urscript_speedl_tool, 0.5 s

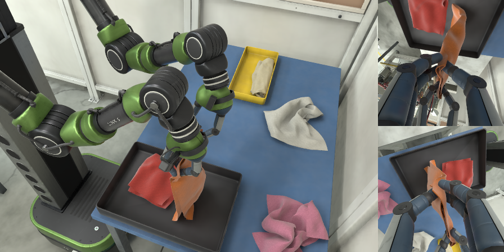R -24 615 396, -17 98 7, -85 -18 50, 0, tips 0 -8 145, 12 4 146, -12 5 148. L 22 608 498, -35 91 -24, 87 22 -43, 0, tips 0 7 147, 12 -6 148, -12 -5 147. Base. Camera 892, 0 75 66, 100 0 0

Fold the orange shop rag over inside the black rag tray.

speedl(in_tool([0.010, 0.075, -0.043, 0.02, 0.01, 0.02]), a=5) # right
rq_move(255) # right
set_thumb([0.000, 0.000, 0.000]) # right
set_index([0.000, 0.000, 0.000]) # right
set_middle([0.000, 0.000, 0.000]) # right
speedl(in_tool([-0.018, -0.074, -0.038, 0.05, 0.01, 0.06]), a=5) # left
rq_move(255) # left
set_thumb([0.000, 0.000, 0.000]) # left
set_index([0.000, 0.000, 0.000]) # left
set_middle([0.000, 0.000, 0.000]) # left
set_base([0.000, 0.000, 0.000])
